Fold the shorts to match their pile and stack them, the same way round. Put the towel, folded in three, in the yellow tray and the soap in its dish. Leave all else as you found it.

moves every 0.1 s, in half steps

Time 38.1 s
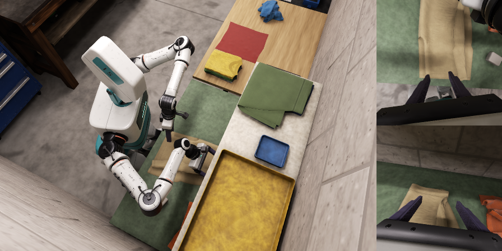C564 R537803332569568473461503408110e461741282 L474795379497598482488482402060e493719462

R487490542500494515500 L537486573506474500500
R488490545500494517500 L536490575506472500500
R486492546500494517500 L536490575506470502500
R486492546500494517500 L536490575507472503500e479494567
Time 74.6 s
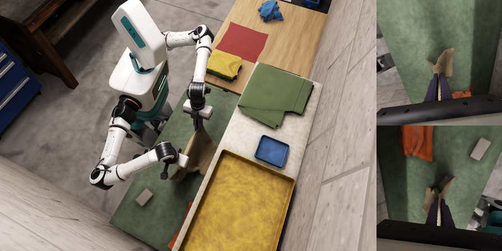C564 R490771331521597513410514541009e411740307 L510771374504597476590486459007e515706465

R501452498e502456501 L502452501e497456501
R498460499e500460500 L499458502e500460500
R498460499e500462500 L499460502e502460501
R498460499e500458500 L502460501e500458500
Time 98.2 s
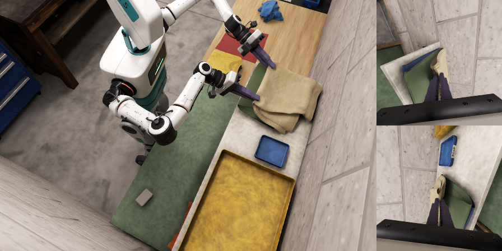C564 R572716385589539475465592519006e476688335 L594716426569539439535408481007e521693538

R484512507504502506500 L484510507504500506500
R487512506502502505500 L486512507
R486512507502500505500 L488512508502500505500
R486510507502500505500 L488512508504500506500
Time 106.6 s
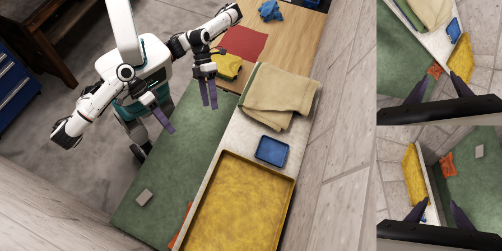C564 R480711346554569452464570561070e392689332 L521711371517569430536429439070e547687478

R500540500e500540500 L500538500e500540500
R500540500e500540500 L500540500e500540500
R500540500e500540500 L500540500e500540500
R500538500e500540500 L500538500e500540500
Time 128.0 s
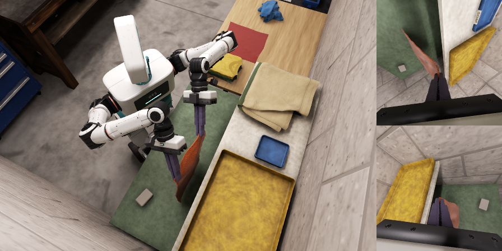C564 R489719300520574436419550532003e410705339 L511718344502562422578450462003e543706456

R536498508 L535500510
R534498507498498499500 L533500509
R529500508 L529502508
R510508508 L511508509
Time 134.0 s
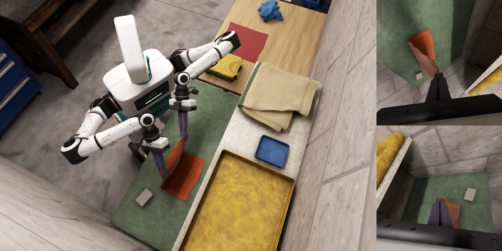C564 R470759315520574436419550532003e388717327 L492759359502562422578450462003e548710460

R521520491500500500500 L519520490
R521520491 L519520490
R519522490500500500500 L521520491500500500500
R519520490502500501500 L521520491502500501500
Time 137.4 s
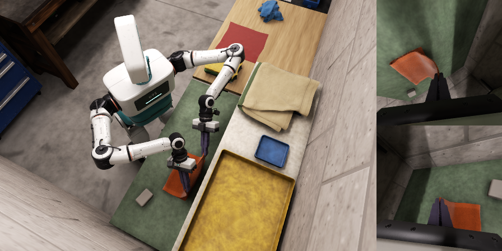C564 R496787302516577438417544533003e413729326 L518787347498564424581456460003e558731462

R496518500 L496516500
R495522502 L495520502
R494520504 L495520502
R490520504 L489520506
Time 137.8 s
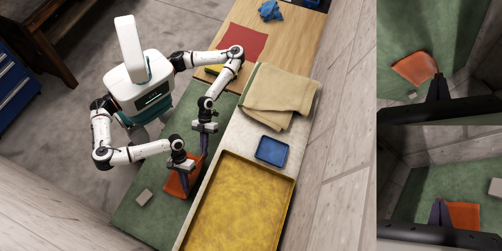C564 R495791303516577438416544533003e412731325 L516791347498564424581456460003e559734461

R484522507499500497500 L482520508499500497500e501504492
R481522510 L479520509
R479520509499500497500 L479522509499500497500
R479520509 L481520510499500497500
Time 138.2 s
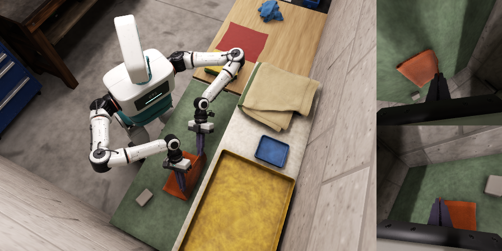C564 R490796305517576438417545533003e409733323 L512796349499564423580454461003e559736458

R481520510499500497500 L481520510499500497500
R481520510 L481520510499500497500
R481520510499502497500 L481520510499500497500
R481522510499502497500 L481520510499500497500
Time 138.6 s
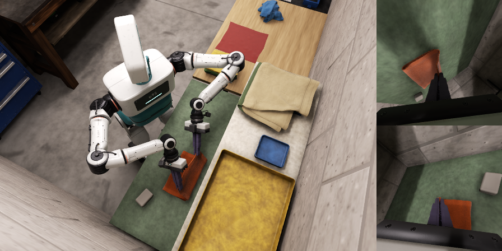C564 R486801307518576437418547533003e406734322 L508800351500563422579452461003e559739456

R479522509499500497500 L481520510498500495500
R480520507499500497500 L481520510
R482520508498500495500 L479520509499500497500
R481520510 L481520510499500497500e497508481
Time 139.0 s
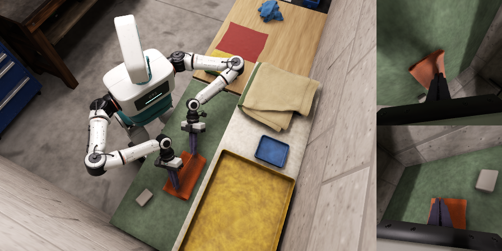C564 R482805309521574436419550532003e403737321 L503804353502562422578450462003e559743452

R479520509499500497500 L481522510499500497500
R481520510499500497500 L479520509499500497500
R481520510499500497500 L481520510498500495500
R481520510499500497500 L481520510
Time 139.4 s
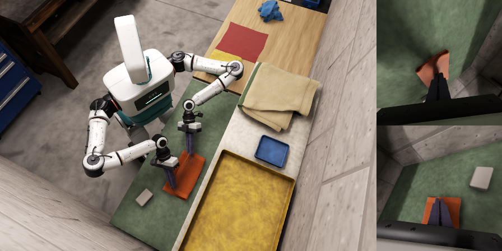C564 R477810311522573436420551531003e400739320 L499809355503561421577448463003e558746447

R481520510499500497500 L481520510499500497500
R484516507497500497500 L484516507499500497500
R485512505 L485512505497500497500
R487512506500502496500 L487510506498500495500
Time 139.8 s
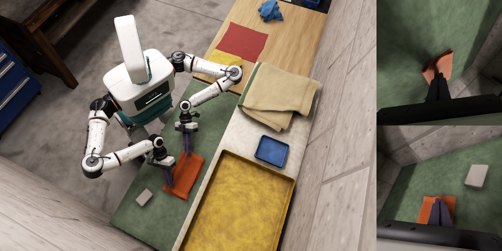C564 R474813312523572435421553531003e398741319 L495812357504560420576446463003e557750443

R487510506500500496500 L486512507
R487510506497500497500 L487512506499500497500
R487510506497500497500 L489510506497500497500
R487512506499500497500 L489510506
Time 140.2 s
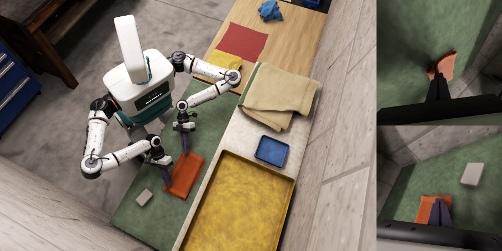C564 R471815314525571434423556530003e396743319 L493815358506559419574444464003e556754440

R489510506500500496500e492500499 L487510506499500497500
R494506504
L497502501499500497500
hold
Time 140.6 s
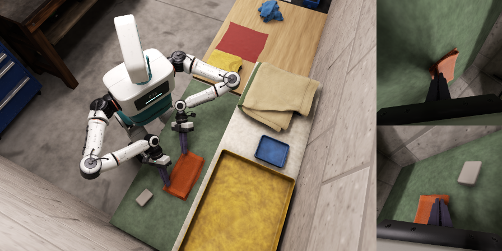C564 R470817314526570434424557530003e395743318 L491816359507559419574443464003e555755437

hold
R500498496499500502500 L502500496502500501500
R499498491 L501500492503500503500
R499500491501500503500 L501500492503500503500
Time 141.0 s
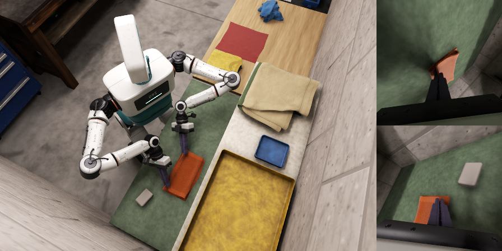C564 R470816313525571434423556530003e394743319 L491816358506560420575444463003e555755438

R499500493500500504500 L501500492501502503500
hold
R501500498
L500500500500500500500
hold
R502500501500500500514 L500500500500500500514
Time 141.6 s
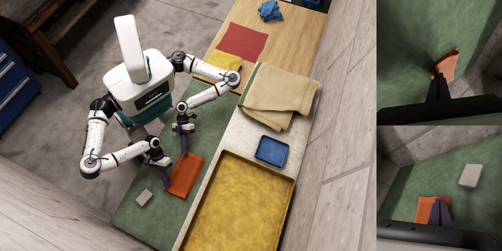C564 R470816312524571434422554530003e395743319 L492816357504560420575446463003e555754438

R505496498 L505496498
R510492497500500500527 L510492496500500500527e501488507
R512492496 L511492494e500482504
R512492496 L510494496e501490507
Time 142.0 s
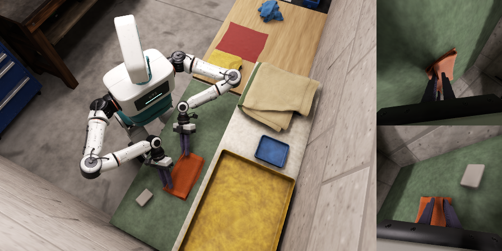C564 R471815312524571434422554530030e396742319 L493815356504561421575446463027e556752440

R508494497 L508494497e503496508
R500498500 L502496501e499500502
R490494504 L491494507e498498495
R478492511 L480492513e494498487
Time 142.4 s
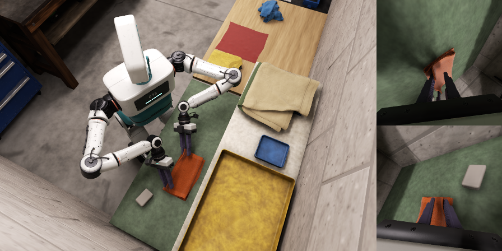C564 R471814312524571434422554530030e395741319 L493814356504561421575446463030e556751440

R473488513 L475490518e490494481
R476488512502498501503 L477490519501500498503e492494482
R488486504502486505500 L490488515506506491500
R500486496503472510506 L502486512509514482506
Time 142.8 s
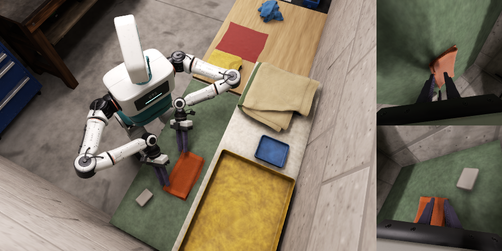C564 R467811314526572436419553527033e389740319 L489811360504562421573444460030e555749437

R503486493502466512500 L506484511511518479500
R503486493502466512504 L508486512512518477510
R505486493502466512500 L508486512512518477500
R505484493502466512503 L506486511513518479503
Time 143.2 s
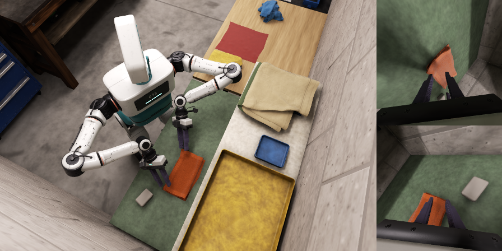C564 R468808312535575444411545505040e378738320 L491808363505567426556437446040e554739439

R503484493504466512500 L508486512513518479500e489446511
R503484493504466512503 L508486512511518479503
R502486494502464512500 L508486512512518477500
R502486494502464512503 L508486512513518477503
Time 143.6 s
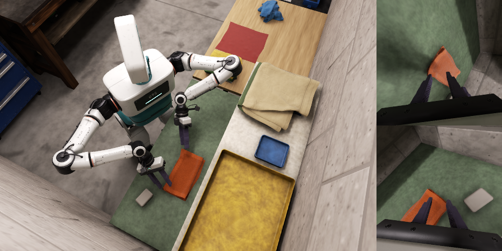C564 R468805311541580456409537482046e369737323 L493805365507573432537434434046e551728441

R500486494501466513500e479490509 L508484512513518479500
R500486494501466513503e484488508 L508486512511518479503
R502484496502464512500 L511486511512518477500
R502486496502466512503 L507486509512518477503
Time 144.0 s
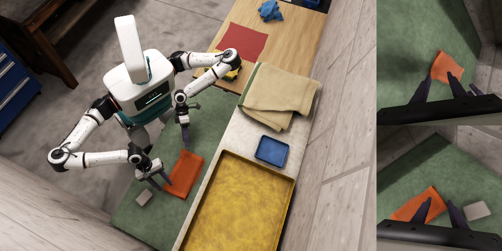C564 R469801310544584469414529459052e365735325 L495802368511577437516437424052e548719443

R503494497497470507500 L506494502513518479500e478466495
R506504500492472503500 L506506491513518479500
R508510501490474503500 L503510486513518479500
R510510502491476501500 L503508488513518479500
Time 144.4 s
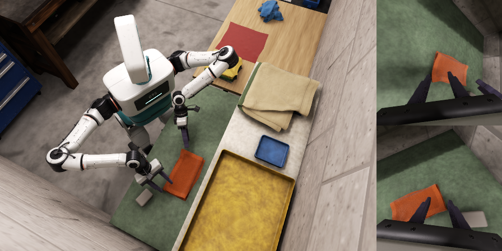C564 R470801310546585475424524440055e364736325 L495802367515581443495443418055e543714440

R510508502491476501500 L503508488513518479500
R508506501491474501500 L503508486513518479500
R507508503491474501500 L503508486513518479500
R507508503491476501500 L503508488513518479500
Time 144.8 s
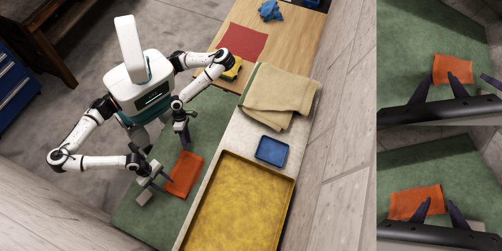C564 R472803310550584478437519425055e363738324 L496804364521584449475454415055e538711434

R507508503491476501500 L503508488513518479500
R510506502491476501500 L503506486513518479500
R509506504492474503500 L503506486512518477500e467488474
R509508504492474503500 L505506487512518477500e467488476
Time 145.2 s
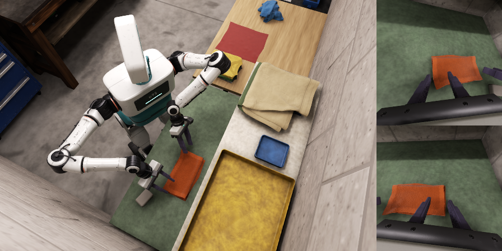C564 R474805311553583483452512413055e364739324 L497805361528584454456469416055e532710428

R507508503491476501500 L505508489513518479500e470494477
R507508503491476501500e500500500 L503508486513518479500e473496476
R507508503491474501500e503498499 L503506486513518479500
R507508503491474501500 L503506486513518479500
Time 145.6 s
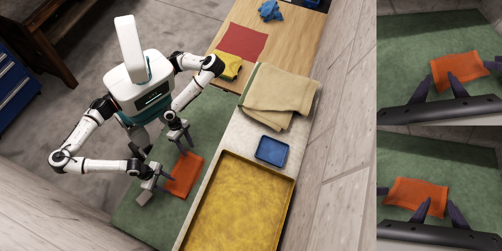C564 R476807312555582487470506405055e364739324 L498807358535584458441485421055e525708423

R507508503491476501500 L503508486513518479500
R507506503491478501500 L503506488512518481500
R506504502496486500500 L501502492507512488500
L501500498
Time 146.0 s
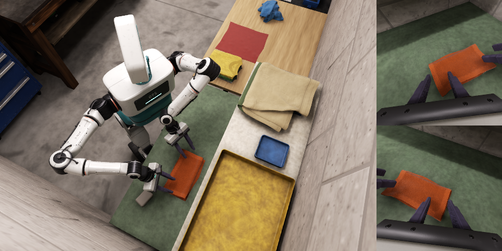C564 R477808312557582491485500401055e365740323 L498808356541582460431500428055e520709419

L500500500
hold
hold
R499508502499508497500 L499508497498504499500
R500516506497514497500 L498516495496508498500
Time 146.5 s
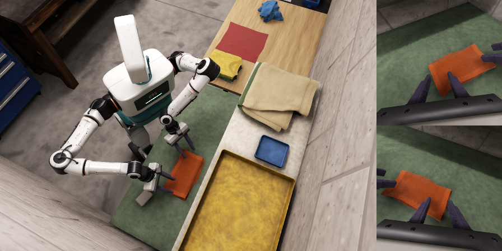C564 R477809312557582490483500401055e365741323 L498809356541581459430500429055e520709418

R499520508500518496500 L498520495496510498500
R501518507500518496500 L498520495497510497500
R501518507498518495500 L498518495497510497500
R501520509498518495500 L499518493496510498500
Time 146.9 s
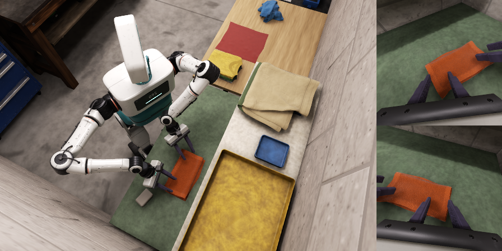C564 R477813314558579481470500405055e365742323 L498813354540579454424500434055e520711417

R499520508500518496500 L498520495496510498500
R500518506499518497500 L498520495497510497500
R499518508497518497500 L496518494495510496500
R499518508498516495500 L496516494496510498500
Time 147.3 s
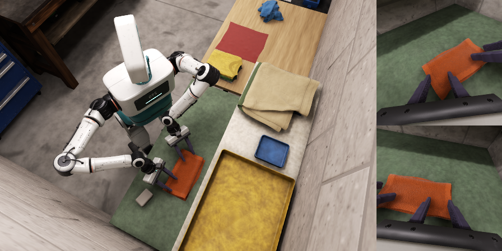C564 R477817316557578472457499410055e368745322 L497817353538577449420500440055e520714415

R500510504500510496500 L499510497498506499500
hold
L500500500
hold
R500502500
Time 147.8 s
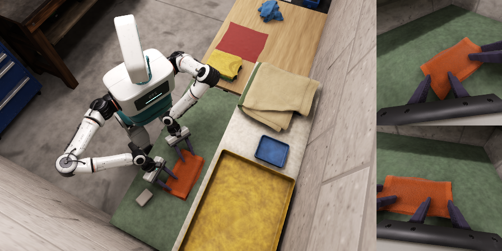C564 R477818316557576470453500412055e368746321 L497818353536577447418499443055e520715414

R500508500 L498506499
R500516500 L496510498
R500514500
R500510500
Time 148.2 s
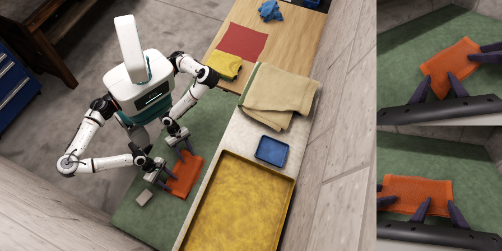C564 R477821316557576470453500412055e369747321 L497820353537577447418499443055e520716413

R500510500
L501502498
L501504498
R498508499
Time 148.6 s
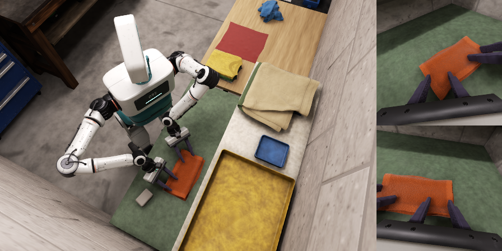C564 R477821316557576470453500412055e369748321 L497820352536577447418499443055e520716413

R498510499 L500502500
L500502500
L500504500
hold
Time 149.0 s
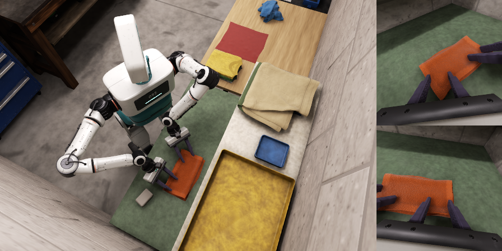C564 R477821316558576470453500412055e368748321 L497820353537577447418499443055e520716413

R500510500 L501504498
hold
hold
R498512499501502503494 L500502500500500500494
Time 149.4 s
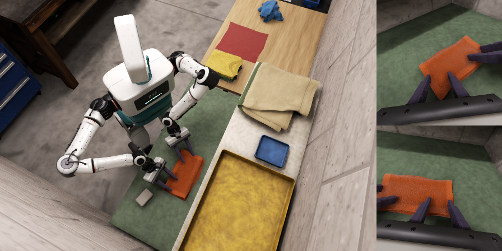C564 R477821316557576469453500412055e369748321 L497821353537576447418499443055e520716413

R500512500 L498504499
R501510503502500501490 L497504497500500500490
R502510505502500501490 L497504497
R502512505501500503490 L495504496502500501492
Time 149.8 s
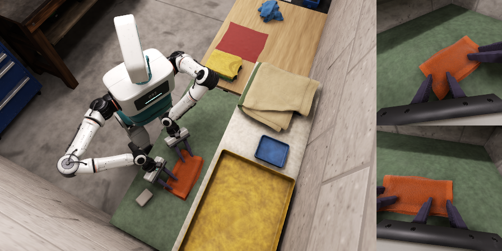C564 R478821317557576469453500412045e369748321 L496821352537576447418499443038e519717412

R502512505501500503490 L493504495
R503510508502500501490 L493504495500500500494
R503510510504500502490 L493504495
R503512510503500503490 L495504496500500500493
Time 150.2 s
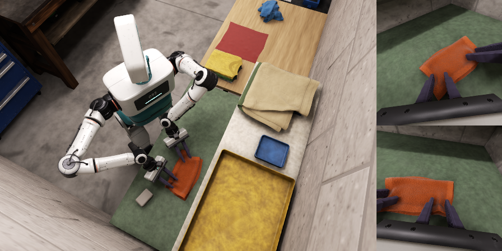C564 R478821318557576469453500412033e370748320 L495821351537576447418500442025e518717411

R503512508501500503490 L493504495
R503512510502500501490 L493506495501500503493
R501512509502500501491 L493506495
R503512510504500502490 L493504495502500501491
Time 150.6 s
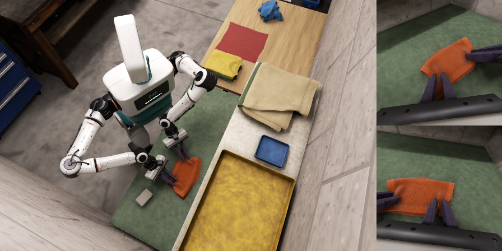C564 R479821319557575468452499412014e371748320 L494821350537576447418499442010e518718411

R502512512504498502491 L491506494502502501491
R502512512503498503493 L493506495
R501512509503500503495 L495506496500500500495
R501512509504500502495 L494506498
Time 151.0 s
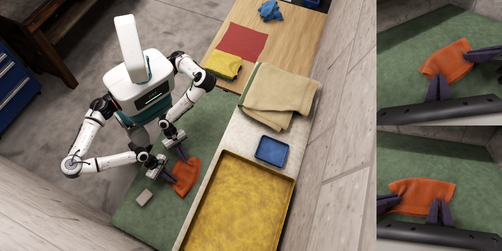C564 R480821320557576468452499412008e373748320 L493821350538576447418500442005e516718410

L496506498
hold
hold
R498506504503498503500 L498500499503502503500
R498500506505498504500 L498494499
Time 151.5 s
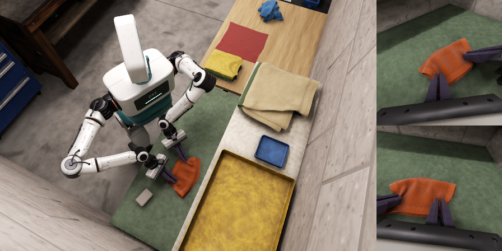C564 R480821321557576469453500412008e373748320 L493821350537576447418500442005e516718410

R498492504 L498488499
R499484502 L498480499
R499476502 L500474500
R500470500 L502470501
